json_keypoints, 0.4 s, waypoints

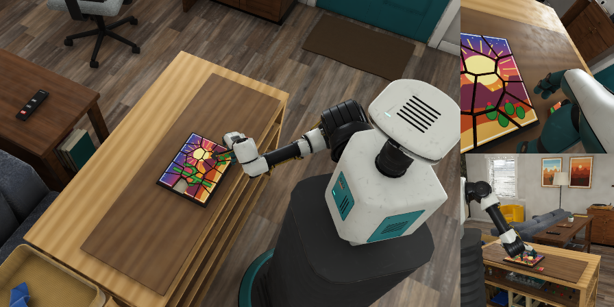R 240 -469 77, 1 -7 -100, 8 -99 7, 76, tips 15 2 124, 24 92 125, 6 92 125, -10 40 66, -22 39 60. Base. Camera 442 377 1428, -13 -52 -84, -98 21 2
{"arm": {"points": [238.5, -460.7, 196.7, 236.6, -421.7, 73.6, 244.0, -517.0, 80.5], "thumb": [14.9, 1.6, 124.3], "index": [23.6, 92.3, 125.5], "middle": [6.3, 92.3, 125.0], "ring": [-9.9, 39.9, 65.8], "little": [-21.5, 39.2, 59.6]}, "base": [0.0, 0.0, 0.000]}

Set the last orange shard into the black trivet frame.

{"arm": {"points": [186.9, -511.6, 195.6, 202.0, -471.0, 73.9, 168.7, -560.6, 77.4], "thumb": [14.8, 1.8, 124.3], "index": [23.6, 92.0, 125.3], "middle": [6.3, 93.0, 125.5], "ring": [-9.9, 40.0, 66.0], "little": [-21.1, 39.3, 59.1]}, "base": [0.1, -0.1, 0.000]}
